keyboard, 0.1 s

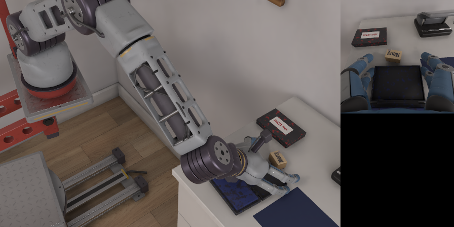R 241 733 547, 68 61 41, 51 0 -86, 105, tips 18 -61 147, 18 61 147, -18 62 146, -18 -61 147. Base. Camera 762, 0 71 70, 100 0 0

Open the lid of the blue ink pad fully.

> thumb 0 -1 0
